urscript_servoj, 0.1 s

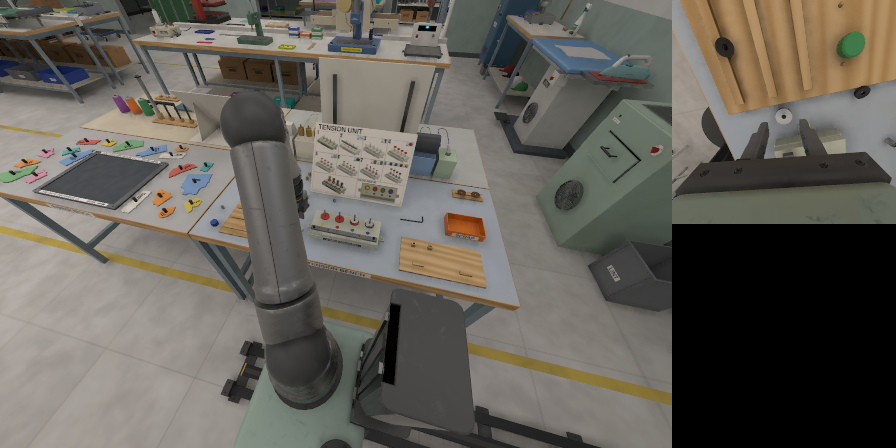R joints 62 38 -6 108 7 35 -65, 239 -457 56, 0 0 -100, -12 -99 0, 44. Torso joints 509. Base. Camera -48 75 736, 16 -62 -77, -97 -25 0
servoj([1.0734, 0.6672, -0.1092, 1.8779, 0.1193, 0.6032, -1.1351])
rq_move(154)
set_torso([0.509])
set_base([0.000, 0.000, 0.0000])

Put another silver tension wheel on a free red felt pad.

servoj([1.0757, 0.6816, -0.1066, 1.8769, 0.1214, 0.5898, -1.1360])
